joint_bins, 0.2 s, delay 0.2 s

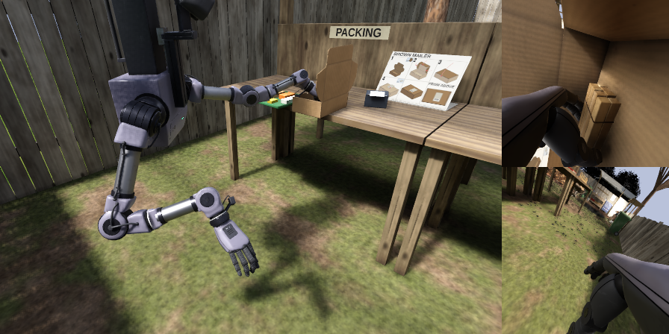R joints -21 26 129 -8 -81 58, 360 -410 649, 7 0 -100, 74 -67 5, 96, tips 15 -12 123, 26 105 124, 5 106 125, -16 106 122, -40 102 103. L joints 70 25 38 36 -58 -82, 779 531 875, 52 41 -75, -70 71 -10, 59, tips 15 -8 125, 24 -82 126, 5 -82 126, -12 -43 55, -28 -40 51. Torso joints 232. Base. Camera 447 -1046 1332, -6 88 -48, 100 6 -3

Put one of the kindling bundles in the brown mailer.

128 127 128 128 128 127 255 128 128 128 128 128 128 128 128 128 128 128 128 128 128 128 129 128 135 126 125 131 164 128 128 128 128 128 128 128 128 128 128 128 128 128 128 128 128 128 128 128
